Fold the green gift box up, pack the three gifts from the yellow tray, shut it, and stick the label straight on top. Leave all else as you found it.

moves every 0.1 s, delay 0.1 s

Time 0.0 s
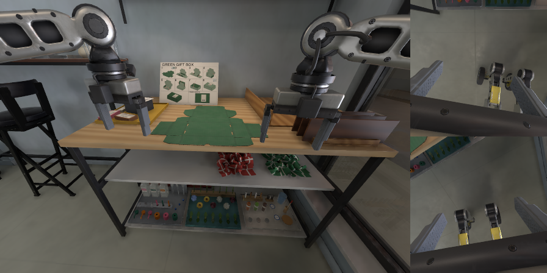C530 R553548321500600500596500473110e598505266 L449543330500600500596500473110e396504284 E516530

hold
R500498500 L500498500
R500494500e500494500 L500494500e500494500
R500488500e500487500 L500488500e500487500
R500482500e500482500 L500482500e500482500
R500478500e500480500 L500477500e501480500
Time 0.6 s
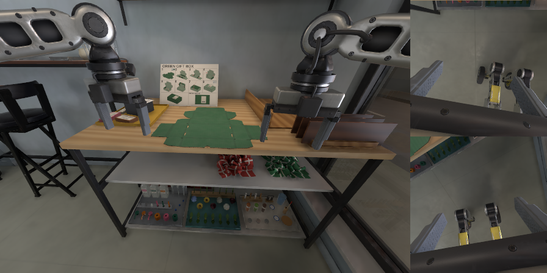C530 R553547321500600500596500473110e598506266 L449543330500600500596500473110e396505284 E516530

R500476500e499479500 L500476500e501479500
R500478500e500480500 L500479500e500480500
R500479500e500479500 L500479500e500479500
R500480500e500479500 L500479500e500479500
R500479500e500479500 L500479500e500479500
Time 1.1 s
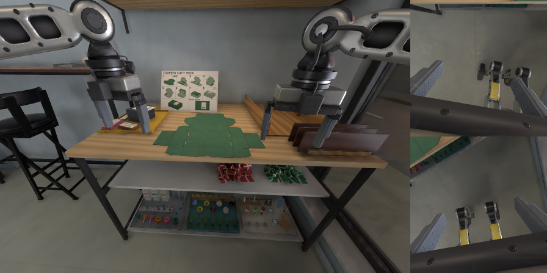C530 R553546321500600500596500472110e598506266 L449541330500600500596500473110e396504284 E516530

R500480500e500479500 L500480500e500479500
R500480500e500479500 L500480500e500479500
R500480500e500480500 L500480500e500480500
R500480500e500480500 L500480500e500480500
R500480500e500480500 L500480500e500480500
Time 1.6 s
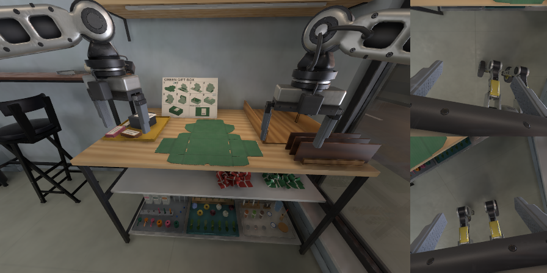C530 R553546321500600500596500473110e598506266 L449541330500600500596500473110e396504284 E516530

R500480500e500480500 L500480500e500480500
R500480500e500480500 L500480500e500480500
R500480500e500480500 L500480500e500480500
R500482500e501481500 L500482500e499481500
R500487500e502482500 L500487500e498482500
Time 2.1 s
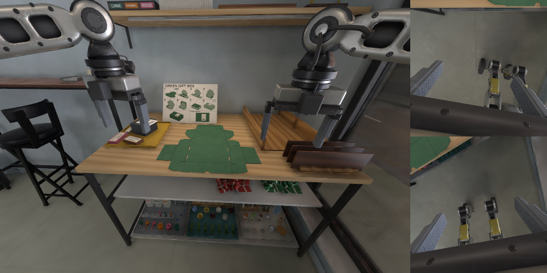C530 R553546321500600500596500473110e598506266 L449541330500600500596500473110e396504284 E516530

R500493500 L500493500e499489500
hold
hold
hold
hold
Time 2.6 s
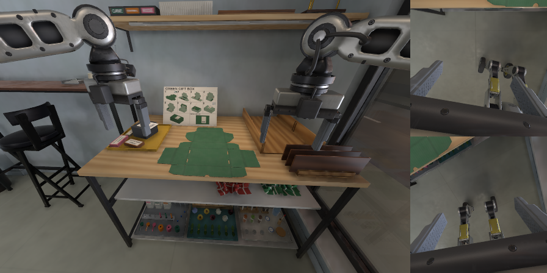C530 R553548321500600500596500472110e598505266 L449543330500600500596500473110e396504284 E516530

R500499500
E493504
E473516
E449531
E436539
E445534
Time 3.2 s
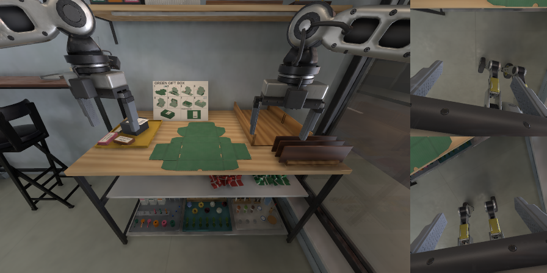C533 R544546326500600500598500482110e594504275 L440542325500600500598500482110e391502274 E511533

hold
hold
hold
hold
hold
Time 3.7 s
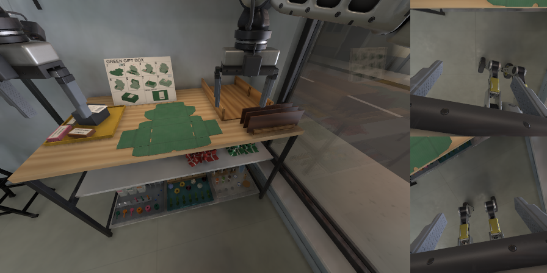C540 R524543333500600500600500501110e583501293 L422539312500600500600500501110e384500253 E500540

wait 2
B501500504
B504500514
B508500528
R499500501 B512500543
L499500500 B516501555
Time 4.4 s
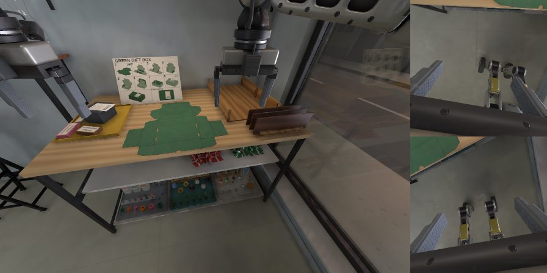C540 R524543333500600500600500501110e584501291 L422539312500600500600500501110e384500254 E500540

R498500500 L499500499 B519501563
B520501568
B520501570
B519502569
L499500500 B518502564
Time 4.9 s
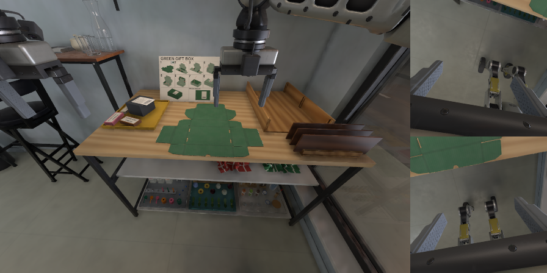C540 R524543333500600500600500501110e584501290 L422539311500600500600500501110e384500255 E500540

R500500500 B516501556
B513500545
B509500532
L501500500 B504500517
R502500499 L502500501 B505500501
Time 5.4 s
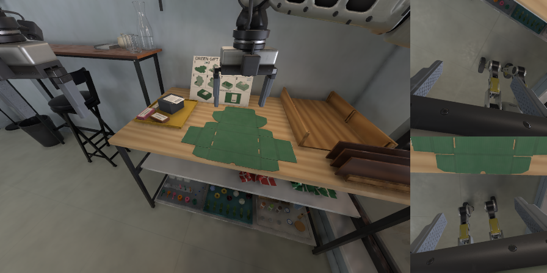C540 R524543333500600500600500501110e583501292 L422539312500600500600500501110e384500253 E500540

L502499500 B514500487
B529500476
B543499467
L500502503 B552498460
B556497456
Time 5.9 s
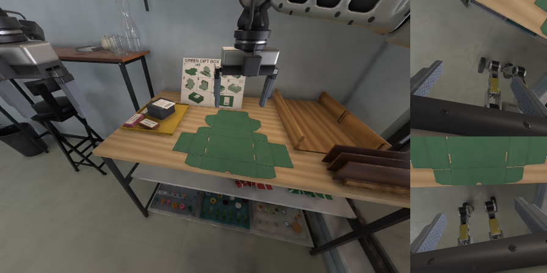C540 R524543333500600500600500501110e582501291 L422539312500600500600500501110e383500248 E500540

R501500500 B556498456
L501499500 B550498460
B540499468
L500499498 B527499478
B512500489
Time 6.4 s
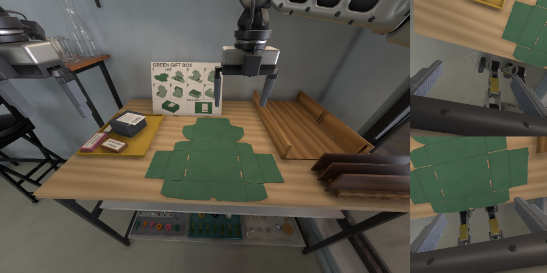C540 R524544333500600500600500501110e582501291 L422539312500600500600500501110e383499250 E500540

hold
R499498498 L499499497
hold
hold
hold
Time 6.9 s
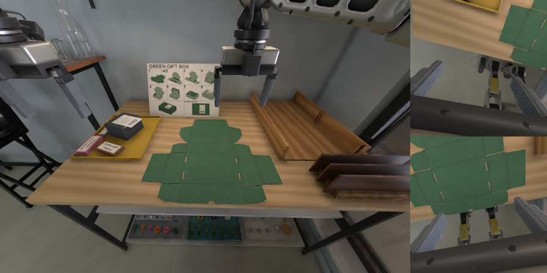C540 R524543333500600500600500501110e583501293 L422539312500600500600500501110e384500253 E500540

hold
R513513489500500500460 L515516498500500500460
R527527478501500500460 L530532497501500500460
R533533475501500500460 L536537496501501500460
R531533475501501500460 L534537496501501500460e505506517
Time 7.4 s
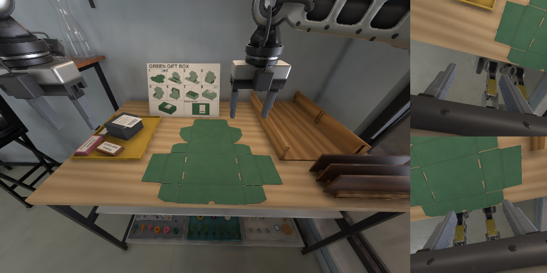C540 R532551327500600501600500501070e591504290 L430548311500600501600500501059e384500255 E500540

R528534476500501500460 L532539496501500500460
R528535477500500500465 L532540497501500500470
R528537478501500500500e530517478 L531540497501501499500
R527539479e526516478 L528542498501501499500
R523540481501501500500 L524544498
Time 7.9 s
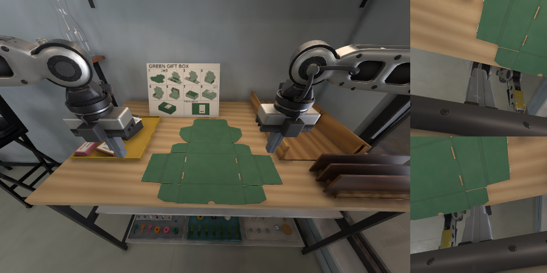C540 R548571314500600503600500500000e610513280 L448570309500600502600500500000e389502266 E500540

R520543485 L521545499502501500500
R515546489501500500500 L515546499e509522523
R510546493501500500500 L510546500502501499500
R504540497 L505541501e503527514
R501532500 L501532502e501524509
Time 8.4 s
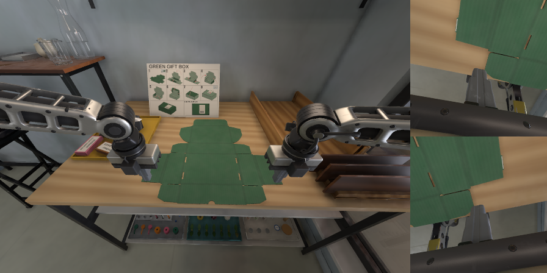C540 R556596308500600505600500499000e619525272 L457595309500600505600500498000e396511280 E500540

R500518502 L499517502e500514504
L500505500
L500500500
hold
R500502500 L500502500
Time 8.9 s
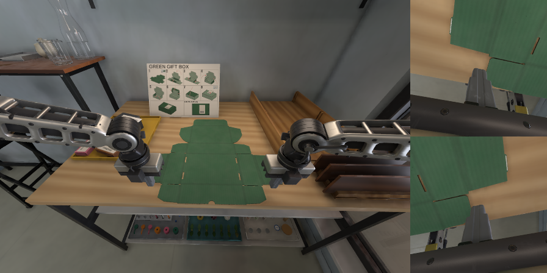C540 R556602308500600505600500499000e618528273 L457602309500600505600500498000e396517282 E500540

R500514499 L500515500
R499526499 L501527499
R498524500 L501524500
R497515500 L502514500e503511504
R494506499 L506506500e503509504
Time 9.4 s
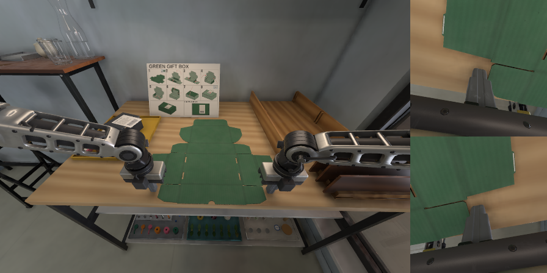C540 R556611308500600505600500499000e617531275 L458611309500600505600500498000e398522284 E500540

R490501499501501500500 L508502499e504509504
R485501496 L500501498500501500500
R483500490500502500500 L490501496
R478501487e489500513 L485501495500502499500
R479500488500501502500e490499511 L484501494500503499500
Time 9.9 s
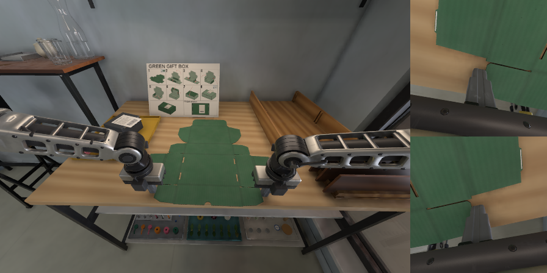C540 R550612305502600506600499496000e614532279 L456611308500600505600501498000e396524284 E500540

R491500492 L485500496
R503500496 L486500499
R507500499 L490500500
hold
hold
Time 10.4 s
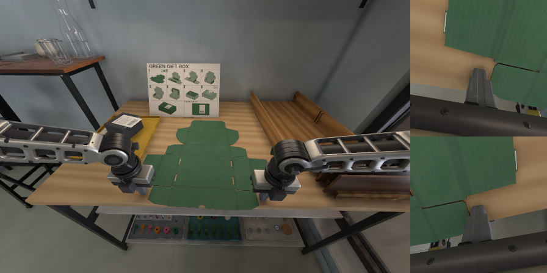C540 R549612302500600506600500496000e613532279 L449612307500600505600500495000e390525278 E500540

hold
R502486503500501500500 L501487503
R503475509502501499500 L502475509501500500500
R501480525507500499500 L505480524506500500500
R499491542511500499500 L508491539511500499500
R498496553512500500500 L510497548512500499500e515497515
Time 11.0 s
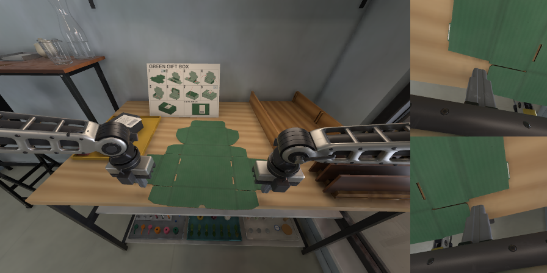C540 R549604308501599510600500495000e614529279 L450604312500600509600500495000e391522278 E500540

R498498555511500500500 L511498550510501500500e520497519
R498499555510500499500 L511498551509501500500e519502518
R497499555509500499500 L510499551509500499500e518504516
R496499555509500500500 L509500551509500499500e521504517
R495500555510500500500 L509499551509500499500e521505516
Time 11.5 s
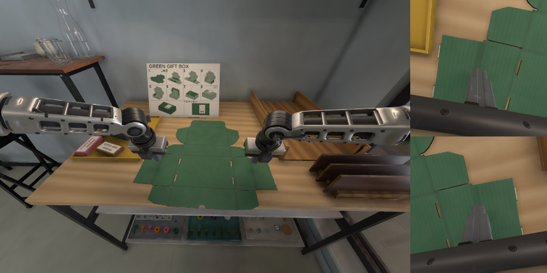C540 R548603337502596529600500495000e606529286 L456603339501596528600500495000e400522287 E500540

R494500555509500499500 L507499552509500499500e521508515
R491501555507500499500 L505500552509500500500e523509515
R488502554505500500500 L503502551506499501500
R485504551504500500500 L502504551504499502500
R485509545503500500500 L500508550504498503500
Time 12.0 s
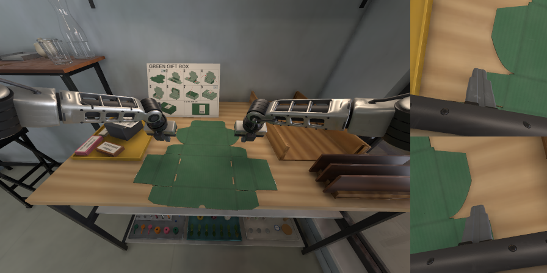C540 R544604368503591542600500494000e592533296 L459603368501591541600501495000e413527296 E500540

R487513537503500500500 L499511547503498504500
R492516522 L501515531502499503500
R497517507 L503517512
R499511500 L506511502502500501500
L509504500
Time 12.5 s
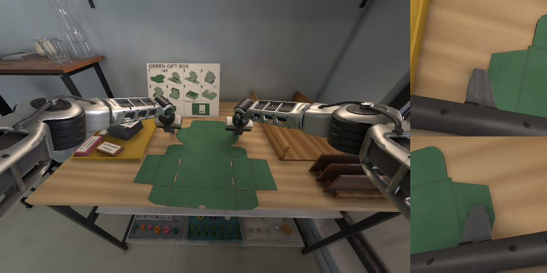C540 R538610383503589545600500494000e576540302 L459610387496589545600506498000e431538302 E500540

L507502500500500500500
L505501500
L505497500500501498500
L505492500500502496500e495492500
L508486500499503493500
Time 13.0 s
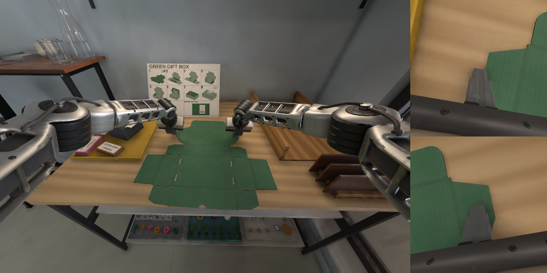C540 R538610384503589546600500494000e576540302 L461610388495589546600506498000e432538302 E500540

L512481499499505490500
L519478499499507487500
L527478498499508485500
L534484498499508485500
L537492498499506488500
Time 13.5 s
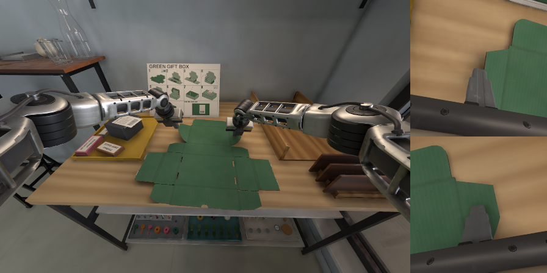C540 R539610384503589546600500494000e576540302 L467600387515588544599488489000e426535301 E500540

L538502497499502495500
L536513497500499502500
L530525498499498506500
L520533498499497507500e532510504
L508534499e523510502
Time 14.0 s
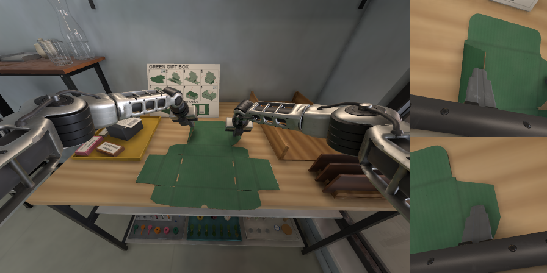C540 R538610384503589546600500494000e576540303 L487599387523587544597482485000e436537303 E500540

R501505499 L504525500e512513500
R505498499 L502513500e505509499
R511492499
R519492499500501498500
R524498499500502496500
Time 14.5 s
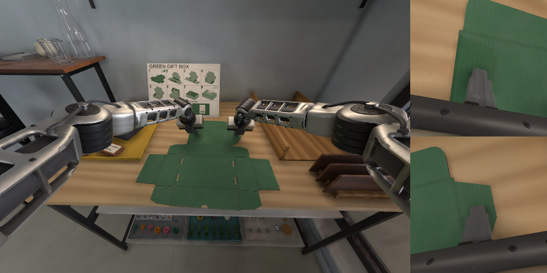C540 R541608384503589545600500494000e578539302 L490608386519588545598485488000e442541303 E500540

R518506500499502496500
R508511500499501497500
R498509500
R492503501
R491503501500500500500
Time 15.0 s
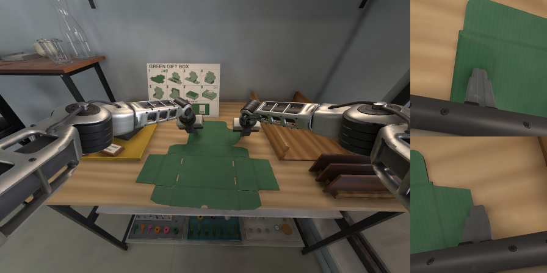C540 R548610383509589545599494492000e580539301 L489608386518588545598486488000e442541303 E500540

R494502501
R497499500500499502500
R497493500500498503500
R497485501500497506500
R493481501500496509500
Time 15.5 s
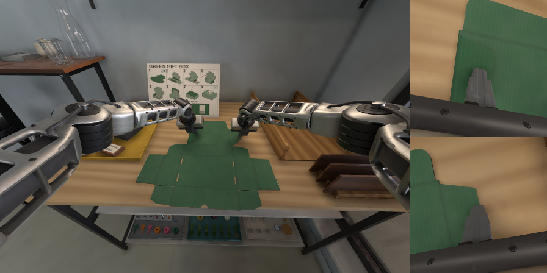C540 R545609383507589545600496493000e580538301 L490608386518588545598486488000e442541303 E500540

R487480502501494512500
R478480502501493514500
R472485503500494513500
R468492503500495510500
R466501502500498504500
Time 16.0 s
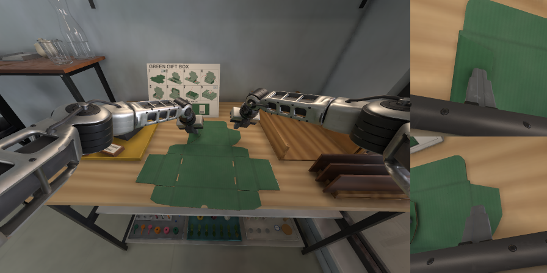C540 R536598384483587546598518503000e584537300 L489608386518588545598486488000e442541303 E500540

R467510502500501498500
R472518502500502494500
R478523502500503494500
R486523502
R493520501500501499500
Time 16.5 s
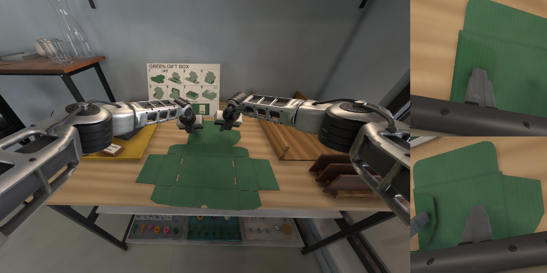C540 R520604384485588546599515503000e570540303 L490608386518588545598486488000e442541303 E500540

R498512501
hold
hold
hold
hold
R500499501 L500504500
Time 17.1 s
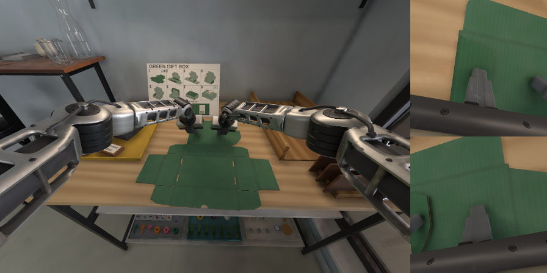C540 R518610385487588546599514502000e567543304 L489608386518588545598486488000e442541303 E500540

R500489501 L500493500
R501476500 L500479500
R501469499 L500469500
R500469500 L501469499
R500481500 L500480500
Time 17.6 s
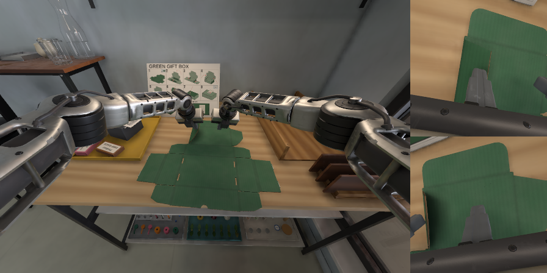C540 R518599384486588546599514502000e569538304 L490599386518588544598486488000e440536303 E500540

R500494500
hold
hold
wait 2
R503499479496502496500e510487499 L502499478496499505500e494486499
R507497457491505493500 L502497455491499509500e488476498
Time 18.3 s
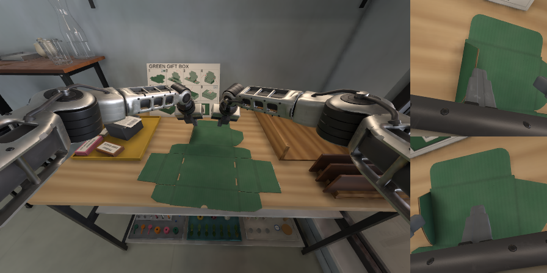C540 R518596384487588546599514502000e570535304 L489596386518588544598486488000e439534303 E500540

R514496451489506492500 L498497450489499511500e490478497
R519499455488506492500 L491500456487498510500e494485498
R528504461486504495500 L476506467485499507500e487496498
R535508467484502499500 L460511477484500504500e479503497
R539514475484501501500 L452515487486500503500
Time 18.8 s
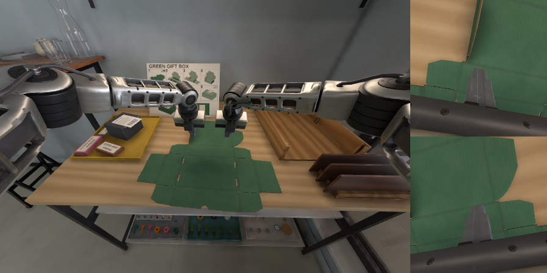C540 R527595361501596528600501492000e580527301 L485595363502597525600500491000e433524302 E500540

R538521482485500501500 L450518496489500503500
R530528489488500501500 L452522501492499504500
R520531495492500500500 L457524502494499505500
R510526498496500500500 L474523501496500504500
R503518499 L492520500498500503500e506507501
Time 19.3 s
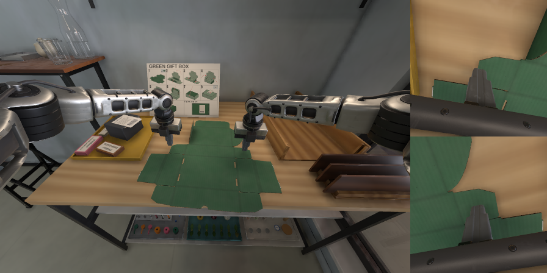C540 R544607353500600504600500491000e590534297 L460606360496600506600505491000e423531300 E500540

R500510500 L505512500
L509503500
L508502500
L505501500
L504497500500500498500
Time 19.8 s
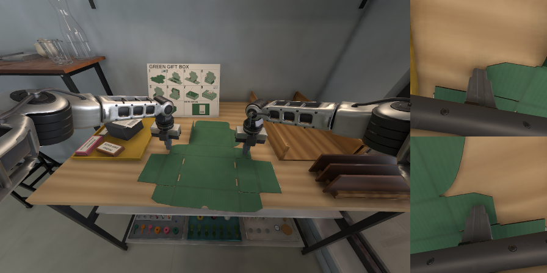C540 R545611353500600504600500491000e589536298 L459612360493600504599507491000e426533301 E500540

L505492500500500496500
L507485500500501494500
L510480500499501491500
L516477499499501488500
L523476498499501486500
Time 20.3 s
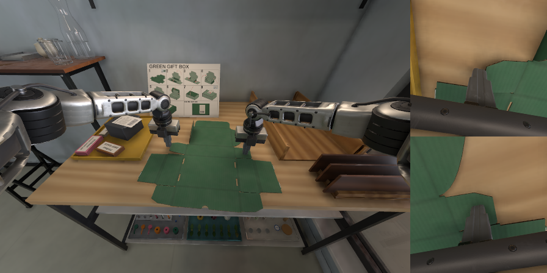C540 R545611353500600503600500491000e589536298 L461606360500600504600500491000e423531300 E500540

L530480497498501485500
L536487497498501486500
L537494497499500491500
L536500497499500496500e517500505
L534509497500500501500e525499507
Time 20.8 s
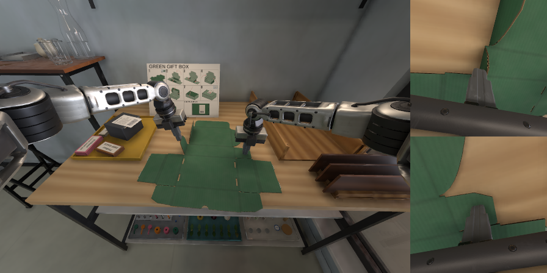C540 R545611353500600503600500491000e589536298 L476597359523597502597477491000e422531300 E500540

L531516498501500505500
L525522498501500506500
L518524499500500504500
L510523500500500502500
R501504500 L506520500
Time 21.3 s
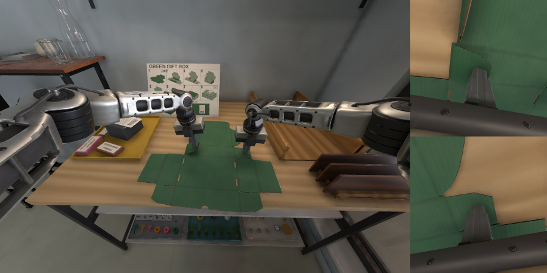C540 R545611353500600503600500491000e589536298 L491605357517599502598484490000e436534303 E500540

R506498499 L502512500
R512492499500500499500 L501507500
R520492499500500497500
R523498498500500495500
R517506499499500496500
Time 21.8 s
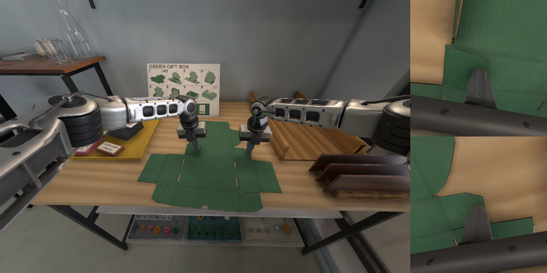C540 R550609352502600503600498491000e592534296 L492609357516599502598484491000e438536304 E500540

R507510501499500497500
R498508501
R492504502
R493502502
R495500501
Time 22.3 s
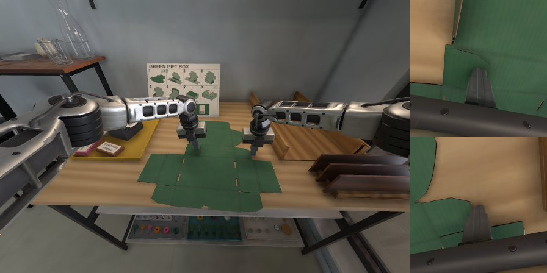C540 R554612352507600503599493491000e592535297 L492609357516599502598484491000e438536304 E500540

R495497501500500502500
R495492501501500504500
R492485501501499507500
R489480502501499509500
R483477502501499512500
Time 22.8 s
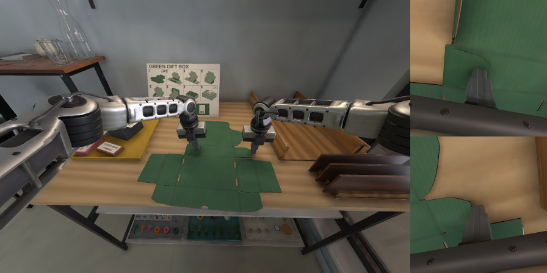C540 R553608352504600503599496490000e594534296 L492609357516599502598485491000e438536304 E500540

R476477503501499515500
R469481504501499516500
R464488504501499514500
R461497504501500510500
R462506505e481501511
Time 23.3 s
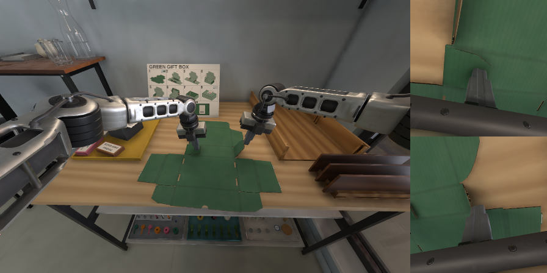C540 R541596353480598505598520492000e596532295 L492609358516599502598484491000e438537304 E500540

R465516505499500498500e472501514
R470522504499500494500e468506514
R478528504499500493500
R485530503500500495500
R489525502
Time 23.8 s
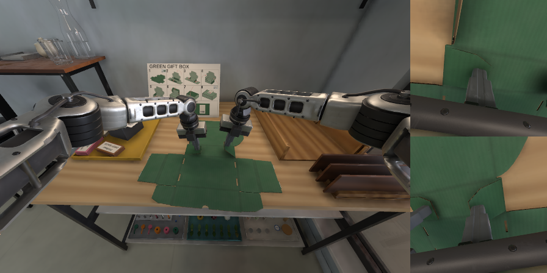C540 R523602355483598504598518492000e582535301 L492609357516599502598484490000e438536304 E500540

R494519501500500499500
R498511501
R499504501 L501504500
R499490501 L501491500
R499474501 L501475500
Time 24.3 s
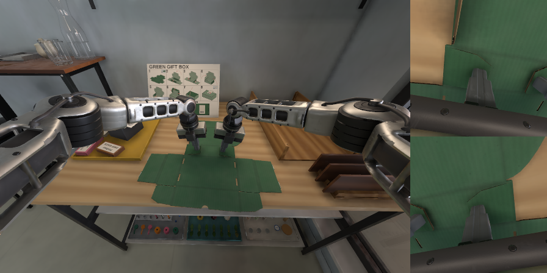C540 R520609355485599505598515492000e577538302 L492609358516599502598484490000e438537304 E500540

R499463500e503490501 L500463500e495477500
R500464499 L500464499
R501480500e502483499 L500479500e497489499
Le500497500
R499500500
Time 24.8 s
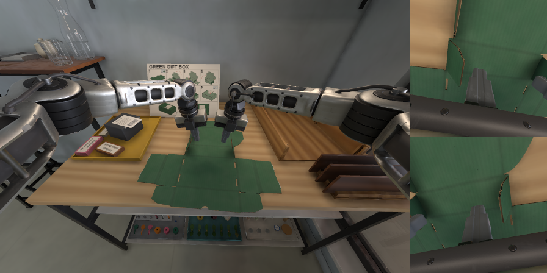C540 R520595355485599505598516492000e579531302 L492595357516599502598484490000e436528303 E500540

hold
hold
R500500500
hold
hold
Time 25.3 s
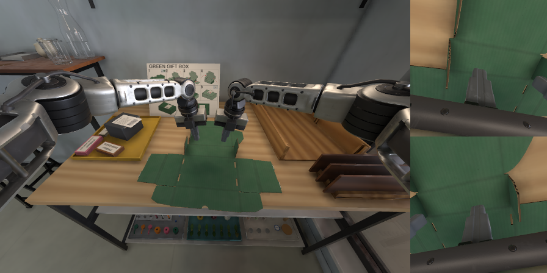C540 R520594355485599505598516492000e579530301 L492594357516599502598484490000e436528303 E500540

R503497513507501497500 L501500508503500500500
R506494526513501493500 L501499516507500500500
R509493529515501491500 L501499518508500500500
R511495527516501491500 L501499518508499500500
R513497524515501492500 L501500517509499500500
